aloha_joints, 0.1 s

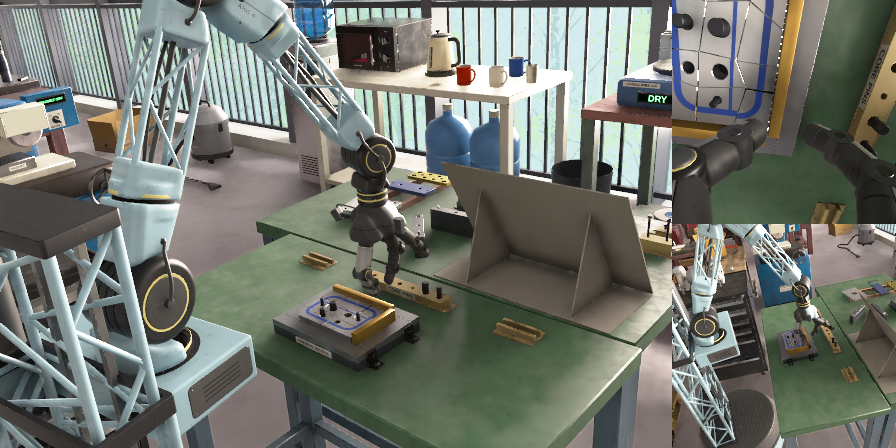R joints 0 19 -19 128 13 32 -26, 540 -139 108, 5 0 -100, 100 -5 5, 29, tips 0 -27 176, 30 122 159, 0 25 178, -30 124 158. Torso joints 492. Camera -524 -843 767, 74 56 -38, 57 -82 -9
[-0.007, 0.331, -0.337, 2.235, 0.229, 0.562, -0.457, 0.19, 0.000, -0.027, 0.176, 0.030, 0.122, 0.159, 0.000, 0.025, 0.178, -0.030, 0.124, 0.158, 0.492]

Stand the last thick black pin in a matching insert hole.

[0.036, 0.429, -0.296, 2.078, 0.235, 0.625, -0.530, 0.20, 0.000, -0.028, 0.176, 0.030, 0.125, 0.156, 0.000, 0.027, 0.178, -0.030, 0.124, 0.158, 0.492]
